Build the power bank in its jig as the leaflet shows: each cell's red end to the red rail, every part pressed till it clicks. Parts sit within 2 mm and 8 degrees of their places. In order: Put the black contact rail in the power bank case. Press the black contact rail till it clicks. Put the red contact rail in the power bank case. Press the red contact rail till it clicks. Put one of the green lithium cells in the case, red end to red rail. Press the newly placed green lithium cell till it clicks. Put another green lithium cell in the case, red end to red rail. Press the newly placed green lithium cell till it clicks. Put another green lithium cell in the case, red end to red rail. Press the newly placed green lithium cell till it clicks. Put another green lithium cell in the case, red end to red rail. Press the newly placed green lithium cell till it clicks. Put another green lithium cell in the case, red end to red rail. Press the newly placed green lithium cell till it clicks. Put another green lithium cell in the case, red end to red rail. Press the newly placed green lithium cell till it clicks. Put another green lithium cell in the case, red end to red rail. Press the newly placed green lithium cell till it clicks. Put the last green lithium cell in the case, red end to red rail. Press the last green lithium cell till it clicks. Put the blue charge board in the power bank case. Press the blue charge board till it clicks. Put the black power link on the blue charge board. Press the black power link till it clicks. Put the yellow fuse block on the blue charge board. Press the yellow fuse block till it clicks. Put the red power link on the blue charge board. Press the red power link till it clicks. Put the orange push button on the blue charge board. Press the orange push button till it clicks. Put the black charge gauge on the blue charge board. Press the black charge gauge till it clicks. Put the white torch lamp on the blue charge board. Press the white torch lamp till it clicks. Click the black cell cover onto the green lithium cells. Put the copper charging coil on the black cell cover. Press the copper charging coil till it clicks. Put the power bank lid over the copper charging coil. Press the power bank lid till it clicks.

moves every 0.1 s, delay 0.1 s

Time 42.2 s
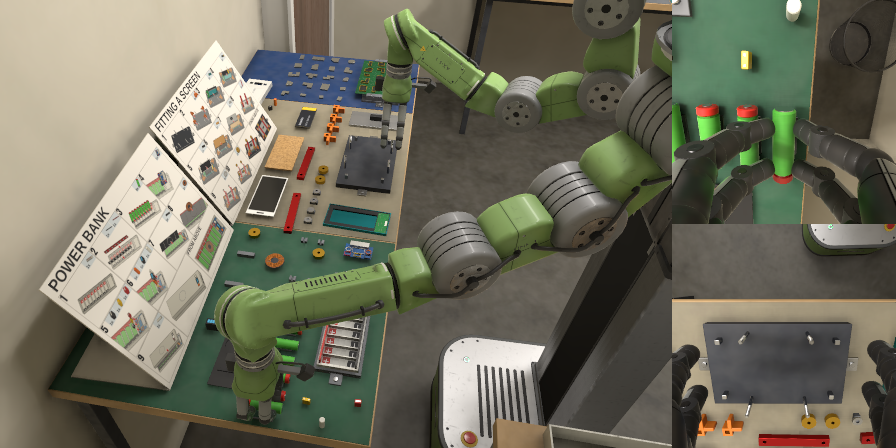C544 R538690537500600500486500401126t518426647i518574647m482574647r482426647e603651502 L473713361500600500484500401012t519514646i518486646m482486646r482514647e547637378

L540489530
L545496534
L544499534
L543501533
L540502530
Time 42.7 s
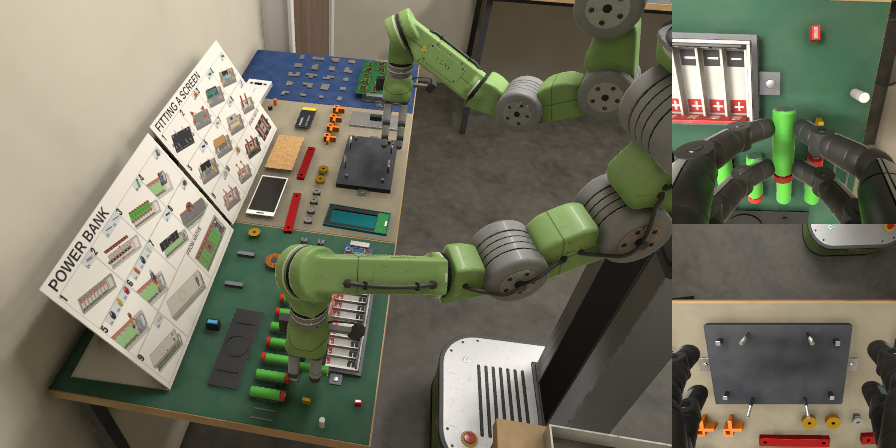C544 R539690537500600500486500401126t518426647i518574647m482574647r482426647e603651502 L494709377499600499484499401012t519514646i518486646m482486646r482514647e569650386

L529505522
L518507513
L508505506
hold
hold
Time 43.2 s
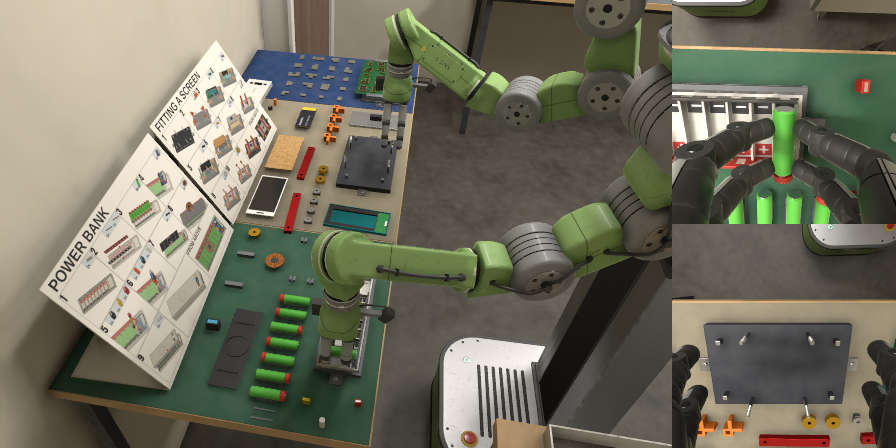C544 R539690537500600500486500401126t518426647i518574647m482574647r482426647e603651502 L505711385500600500484500401012t519514646i518486646m482486646r482514647e582655391

hold
L501503499
L501508499
L501509499
L501508499
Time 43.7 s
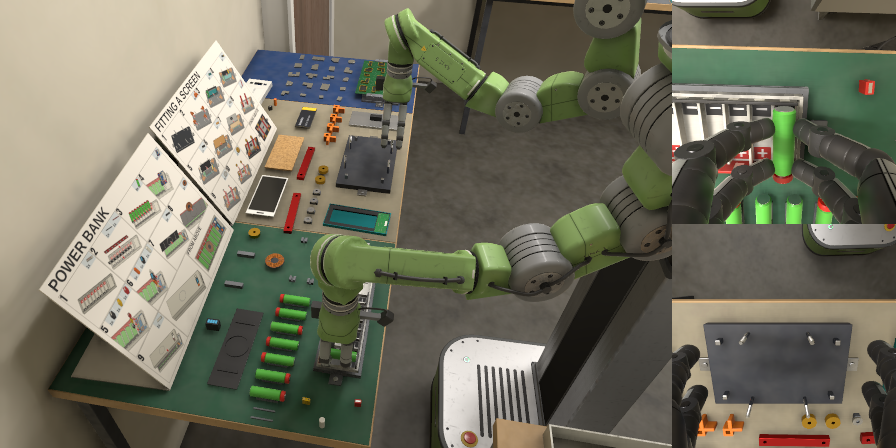C544 R539690537500600500486500401126t518426647i518574647m482574647r482426647e603651502 L504713385500600500484500401012t519514646i518486646m482486646r482514647e581655391

L501505500500500501500
hold
hold
hold
hold
Lt500493497i500510496m500510496r500490496
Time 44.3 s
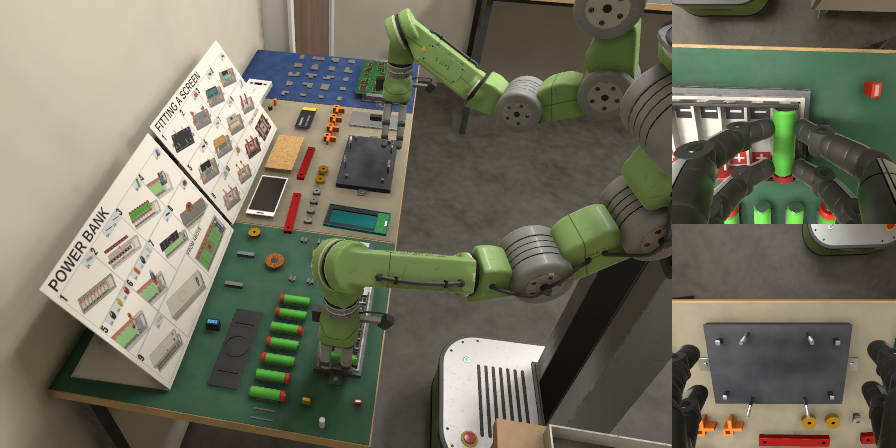C544 R539690537500600500486500401126t518426647i518574647m482574647r482426647e603651502 L504716385499600500484500401013t519514647i518485646m482485646r482514647e582656391

Lt500498499i500504499m500504499r500497499
Lt500501500i500499500m500499500r500501500
Lt500501500i500499500m500499500r500501500
Lt500502500i500498500m500498500r500501500
Lt500502500i500498500m500498500r500502500
Lt500503500i500497500m500497500r500503500
Li500498500m500498500
hold
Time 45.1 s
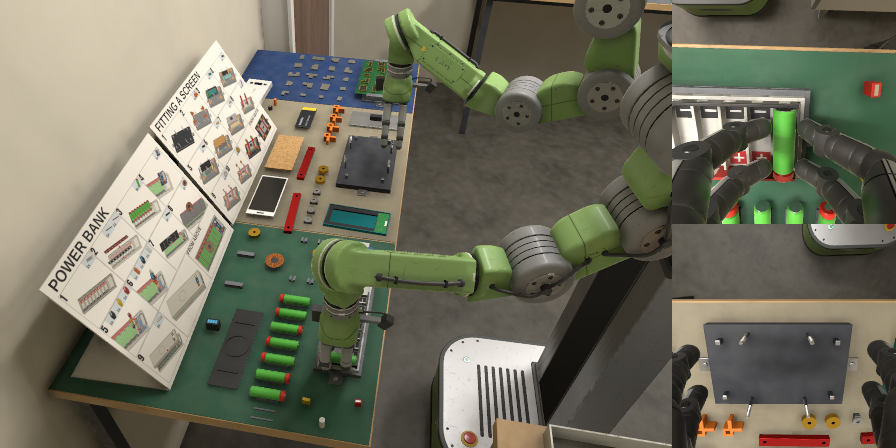C544 R539690537500600500486500401126t518426647i518574647m482574647r482426647e603651502 L504716385499600500484500401019t519517647i518482647m482483647r482517647e582656391

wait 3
L501498500
L501494500
L501491500500500499500
L501493500
hold
